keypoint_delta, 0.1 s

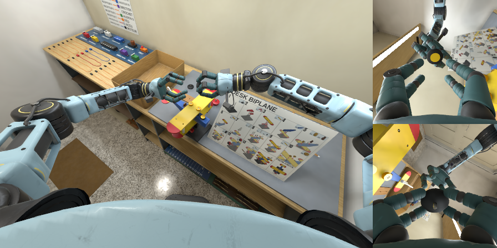R 38 349 386, -92 34 19, -39 -83 -40, 26, tips 19 -21 108, 19 21 109, -19 22 109, -19 -22 109. L -16 360 401, 97 -21 -15, 17 95 -25, 41, tips 19 28 131, 19 -28 131, -19 -29 131, -19 28 131. Base. Head 5 57. Camera 692, 0 84 54, 100 0 0

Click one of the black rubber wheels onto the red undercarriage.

R485514506484462498502484513t500510494i500482488m500481487r500518488 L501500500499500499499500499t500500500i500500500m500500500r500500500 B500500500
